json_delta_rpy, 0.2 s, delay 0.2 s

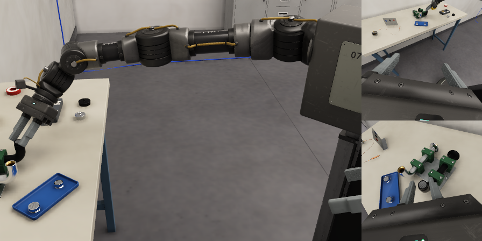R 630 -773 100, 78 4 -62, 5 -100 0, 34. L 512 55 297, 18 -82 -54, -98 -10 -18, 110. Camera 1054 146 717, -67 -53 -52, -63 78 1

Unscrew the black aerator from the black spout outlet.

{"right": {"position": {"x": 0.8, "y": 0.7, "z": 0.1}, "rotation": {"roll": 0.1, "pitch": -0.3, "yaw": -15.1}}, "left": {"position": {"x": 0.0, "y": 0.1, "z": 0.0}}}
